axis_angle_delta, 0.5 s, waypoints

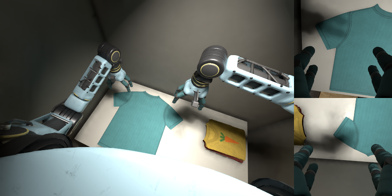R 391 -117 270, -1 0 -100, 11 99 0, 96, tips 19 -57 133, 19 55 134, -19 55 134, -19 -55 134. L 464 233 190, 1 1 -100, -2 -100 -1, 96, tips 19 57 133, 19 -55 134, -19 -55 134, -19 55 134. Base. Camera 118 13 718, 49 10 -87, 19 -98 0

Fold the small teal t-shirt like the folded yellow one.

right position: -0.2 0.0 -4.4; rotation: 0.00 -0.02 -1.00 9.5; gripper: 9.3; thumb: 0.0 0.4 -0.2; index: 0.0 -0.1 -0.3; middle: 0.0 -0.1 -0.3; ring: 0.0 0.1 -0.3
left position: -6.2 -6.0 -2.0; rotation: -0.11 0.23 -0.97 2.4; gripper: 9.2; thumb: 0.0 -0.4 -0.2; index: 0.0 -0.1 -0.2; middle: 0.0 -0.1 -0.2; ring: 0.0 -0.1 -0.3
base: 0.0 0.0 0.0
